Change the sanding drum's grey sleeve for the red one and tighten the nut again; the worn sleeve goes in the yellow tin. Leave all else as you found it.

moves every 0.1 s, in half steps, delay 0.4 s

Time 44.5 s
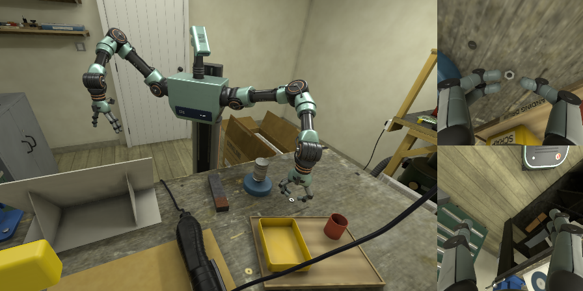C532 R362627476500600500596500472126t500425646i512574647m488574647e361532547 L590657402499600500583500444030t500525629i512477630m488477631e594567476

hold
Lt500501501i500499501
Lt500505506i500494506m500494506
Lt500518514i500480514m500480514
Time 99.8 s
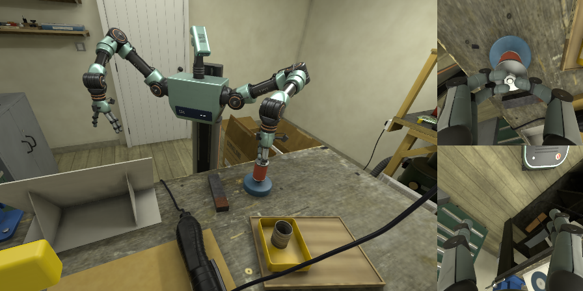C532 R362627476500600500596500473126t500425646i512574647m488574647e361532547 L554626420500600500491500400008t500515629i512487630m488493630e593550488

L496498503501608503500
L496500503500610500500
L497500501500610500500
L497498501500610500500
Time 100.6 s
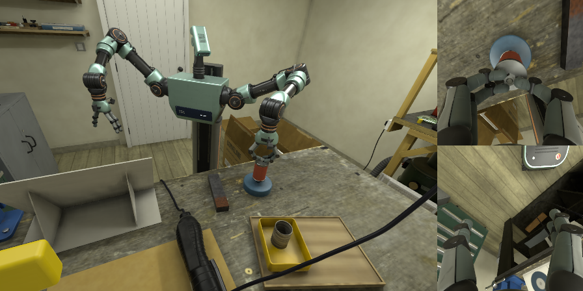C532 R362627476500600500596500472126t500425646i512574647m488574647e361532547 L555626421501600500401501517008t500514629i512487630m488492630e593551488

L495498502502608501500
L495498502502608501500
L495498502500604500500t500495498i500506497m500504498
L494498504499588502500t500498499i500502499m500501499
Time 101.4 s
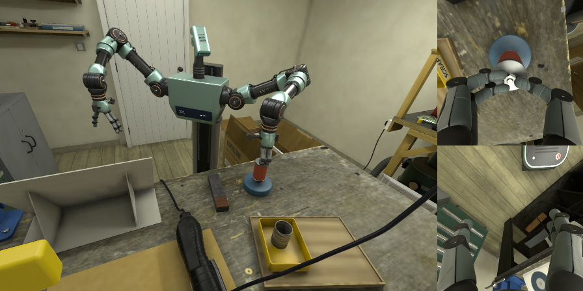C532 R362627476500600500596500472126t500425646i512574647m488574647e361532547 L555626421501600499513501599008t500515629i512487630m488492630e594552488

Lt500507501i500495500m500488500
Lt500504500m500488500
Lt500501500m500492500
L501500503500494500500t500499500m500498500
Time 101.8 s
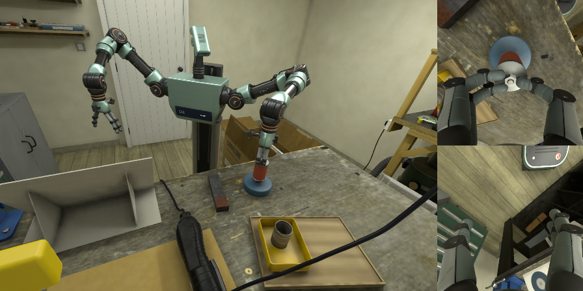C532 R362627476500600500596500472126t500425646i512574647m488574647e361532547 L555626420500600500535500594013t500518629i512485630m488490630e594552488

L501500503500486500500m500501500
L499498502500470500500
L499498502500454500500
L501498503498428499500
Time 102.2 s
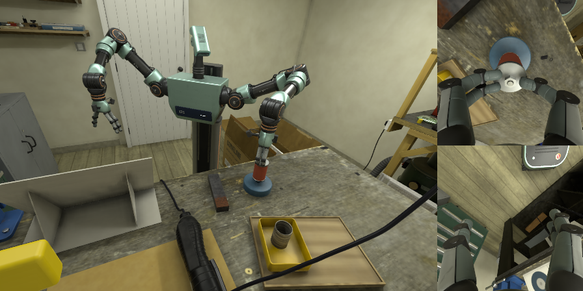C532 R362627476500600500596500472126t500425646i512574647m488574647e361532547 L554626421500600500535500594026t500522629i512480630m488478630e594552488

L500498504498406499500
L500498504500394500500
L499498502500390500500
L499498502498392499500
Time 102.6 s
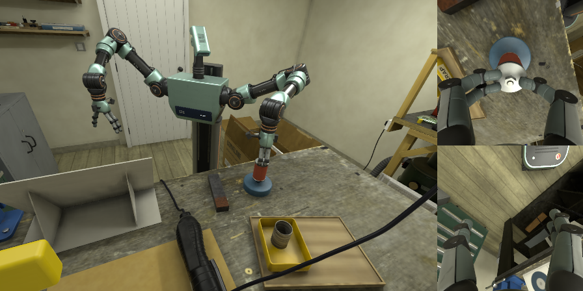C532 R362627476500600500596500472126t500425646i512574647m488574647e361532547 L554626421500600500516500599025t500522630i512480630m488479630e593552488

L499498502498390499500
L499498502500390500500
L501498503500392500500
L501498503498390499500
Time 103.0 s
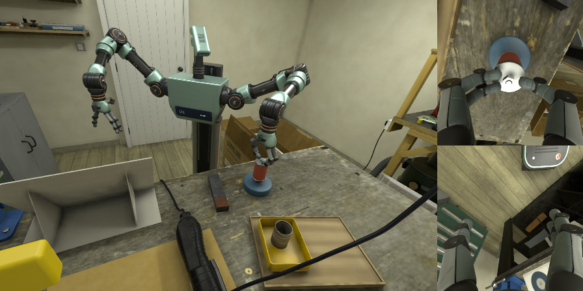C532 R362627476500600500596500472126t500425646i512574647m488574647e361532547 L554626421500600500440500580025t500522630i512480630m488479630e593552488

L499498502498392499500
L499498502498392499500
L501498503500390500500
L501498503499390502500
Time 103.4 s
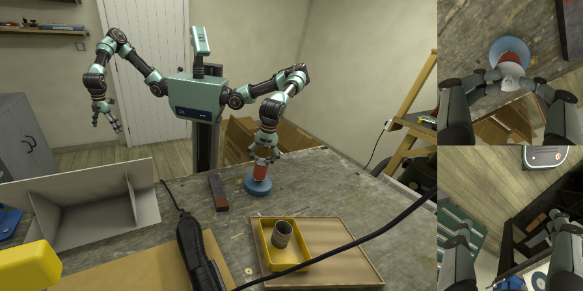C532 R362627476500600500596500472126t500425646i512574647m488574647e361532547 L554626421500600500401500514025t500522630i512480630m488479630e593551488

L501498503500390500500
L501498503498392499500
L501498503498390499500
L501498503500388500500
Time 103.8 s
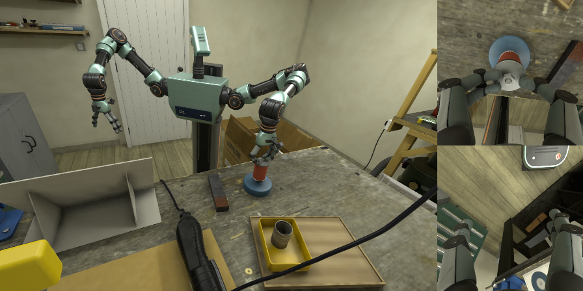C532 R362627476500600500596500472126t500425646i512574647m488574647e361532547 L554626420500600500419500441025t500522630i512480630m488479630e593551488

L501498503500390500500
L501498503500392500500
L501496503498392499500
L501496503500390500500
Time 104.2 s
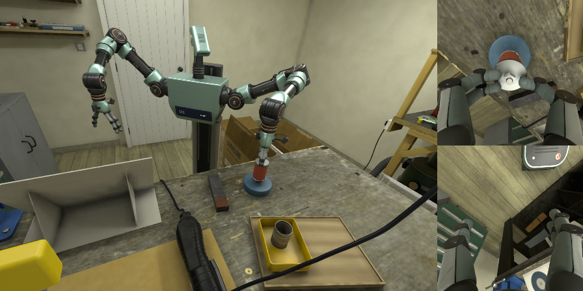C532 R362627476500600500596500472126t500425646i512574647m488574647e361532547 L554626420500600500484500401025t500522630i512480630m488479630e594552488

L501498503500392500500
L501500503500392500500
L501498503498392499500
L500498504500390500500
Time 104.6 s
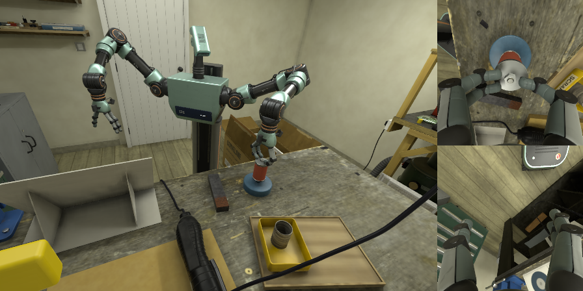C532 R362627476500600500596500472126t500425646i512574647m488574647e361532547 L554626420500600500559500419025t500522630i512480630m488479630e594552488

L500498504500396500500t500497500i500503500m500503500
L501498503500410500500t500495500i500504500m500504500
L501498503498432499500i500504500m500504500
L499498502500462500500t500496500i500504500m500504500
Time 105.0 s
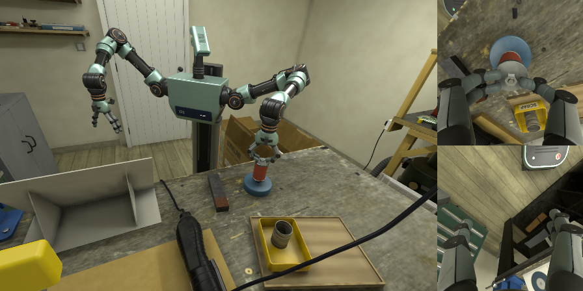C532 R362627476500600500596500472126t500425646i512574647m488574647e361532547 L554626420500600500598500483025t500522630i512480630m488479630e594552488

L498498504500484500500t500502500i500504501m500504501
Li500504501m500504501
Li500505500m500505500
Li500505500m500505500
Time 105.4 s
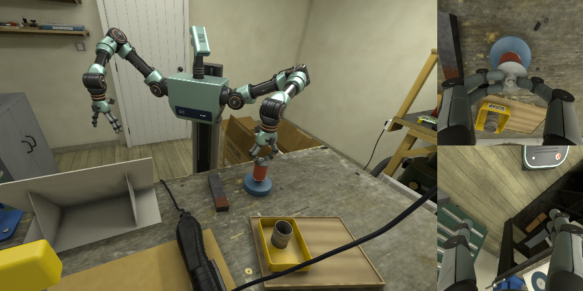C532 R362627476500600500596500472126t500425646i512574647m488574647e361532547 L555626421500600500592500539017t500518630i512484630m488483630e594552488

L501498503i500505500m500505500
L501498503500514500500i500505500m500505500
L501498503500536500500t500498500i500503500m500501500
L501498503500564500500t500495498i500502498m500502498
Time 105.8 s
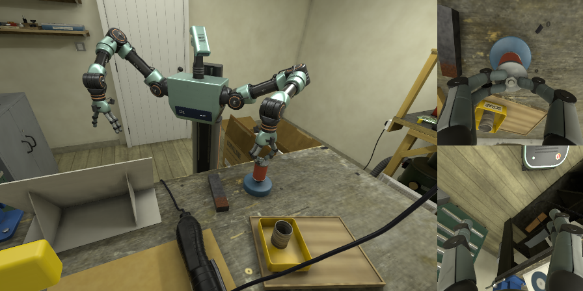C532 R362627476500600500596500472126t500425646i512574647m488574647e361532547 L554626421500600500591500542014t500520630i512489631m488488631e594552488

L501500503500590500500t500492497i500503497m500504497
L501498503500606500500t500491496i500505496m500506496
L502498501500608500500t500493497m500505497
L500498500500610500500i500506496
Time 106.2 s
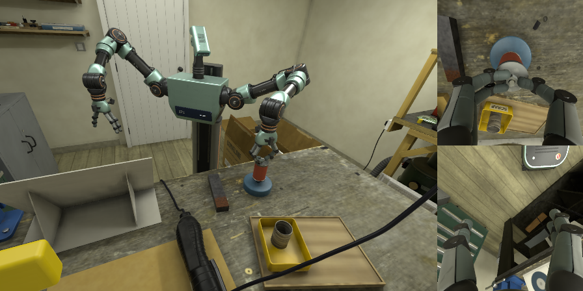C532 R362627476500600500596500472126t500425646i512574647m488574647e361532547 L554626420500600500596500527010t500519630i512492631m488491631e594552488

L500498500500610500500m500506497
L500498500500610500500
L498498499500612500500
L498498499500610500500
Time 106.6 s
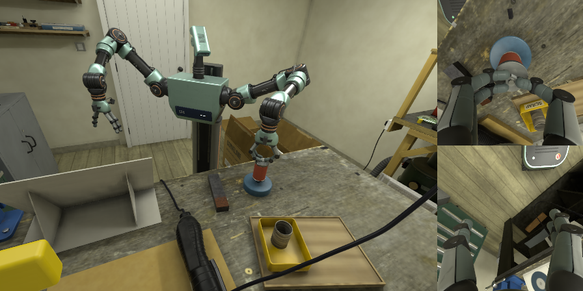C532 R362627476500600500596500473126t500425646i512574647m488574647e361532547 L554626421500600500593500464008t500517629i512492631m488491631e594552488

L498498499500612500500
L496498498500612500500
L496498500500612500500
L496498500500610500500
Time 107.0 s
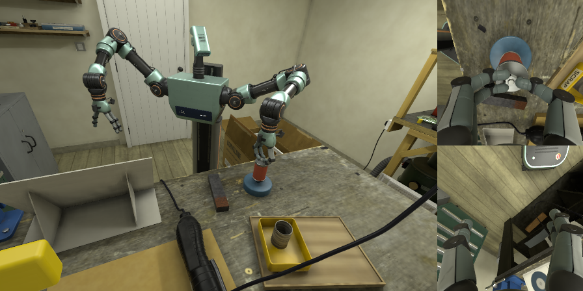C532 R362627476500600500596500473126t500425646i512574647m488574647e361532547 L555626421500600500541500409008t500517629i512491631m488491631e594552488

L496498500500610500500
L496498500500610500500
L495498502499612502500
L495498502501610503500
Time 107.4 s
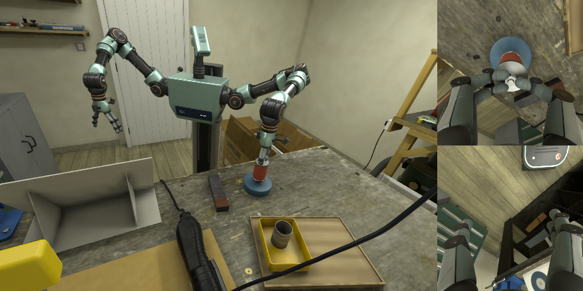C532 R362627476500600500596500473126t500425646i512574647m488574647e361532547 L555626421500600500455500411008t500516629i512491631m488491631e593552488

L495500502502610501500
L494500504500610500500
L494498504500610500500
L494498504499612502500
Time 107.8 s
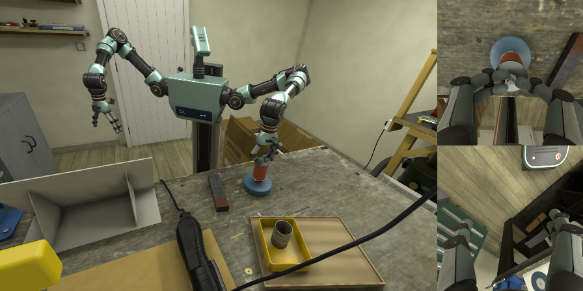C532 R362627476500600500596500472126t500425646i512574647m488574647e361532547 L555626421500600500408500460008t500516629i512491631m488490631e594552488

L494498504500610500500
L494498504502610501500t500494497i500510495m500509496
L496498505502612501500
L496500505502612501500
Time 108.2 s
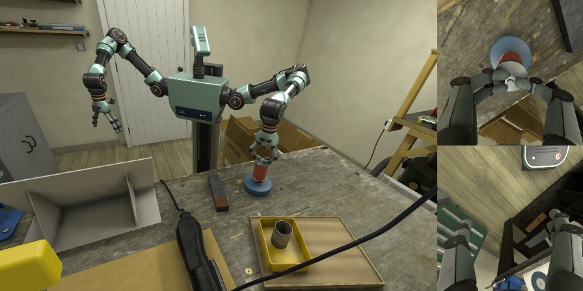C532 R362627476500600500596500472126t500425646i512574647m488574647e361532547 L555626420501600500411500546008t500516629i512491631m488490631e594552488

L496500505500610500500i500509495m500508496
L497500507500596500500t500497499i500504498m500504498
L497500505502574501500t500499500i500499500m500499500
L497500505502548501500t500501500i500498500m500498500
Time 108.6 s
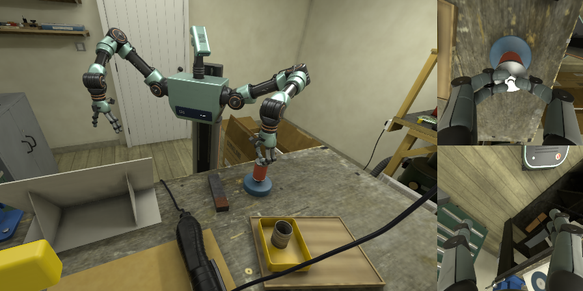C532 R362627476500600500596500472126t500425646i512574647m488574647e361532547 L555626420500600500460500592008t500516629i512491631m488490631e593552488

Lt500503500i500497500m500497500
L498498504500506500500t500504500i500496500m500496500
L498498504t500508500i500489500m500489500
Lt500504500m500489499
